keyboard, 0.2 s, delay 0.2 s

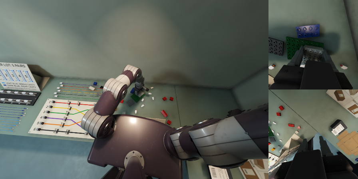R 468 523 92, 1 100 0, 75 -1 -66, 42. L 49 900 492, 0 100 0, 71 0 70, 62. Base. Head 12 60. Camera 927, 0 86 50, 100 0 0

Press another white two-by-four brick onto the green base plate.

L> r6 x10
